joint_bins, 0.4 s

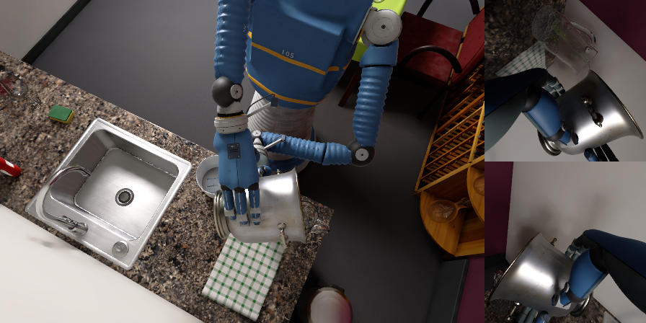R joints 151 -16 18 85 -126 15 135, 780 148 1315, 15 27 -95, 87 42 26, 128, tips 26 3 198, 36 157 198, 6 156 199, -22 146 193. L joints 55 22 91 100 132 -104 -103, 739 160 1166, 64 12 76, -62 -51 60, 130, tips 25 -3 198, 37 -159 198, 7 -157 199, -22 -145 194. Torso joints 352. Camera 1021 230 2220, -33 -16 -93, -45 89 1

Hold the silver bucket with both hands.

128 128 128 128 128 128 128 188 128 128 128 128 128 128 128 128 128 128 128 128 128 128 128 128 128 128 128 190 128 128 128 128 128 128 128 128 128 128 128 128 128
